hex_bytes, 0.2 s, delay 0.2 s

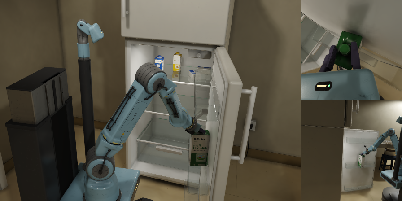R 285 696 1257, 72 59 37, 47 -1 -88, 38. Base. Camera 1401, 1 39 92, 100 -3 0

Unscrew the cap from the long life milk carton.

7ED7F27E65EC7FC98C767800800800
